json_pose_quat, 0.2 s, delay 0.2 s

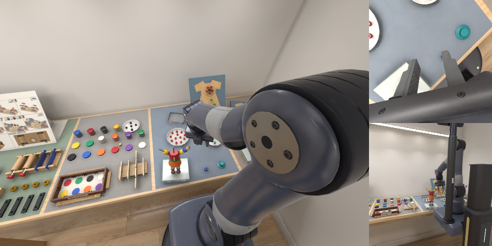R 357 -18 164, 9 -22 -97, -50 -86 15, 36. Base. Camera 18 137 700, 66 -14 -74, -21 -98 0
{"arm": {"position": [0.357, -0.018, 0.164], "rotation": [0.097, 0.960, -0.250, 0.074], "gripper": 0.036}, "base": [0.000, 0.000, 0.000]}

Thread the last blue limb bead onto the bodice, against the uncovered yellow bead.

{"arm": {"position": [0.301, -0.040, 0.083], "rotation": [0.001, 0.956, -0.292, 0.003]}}
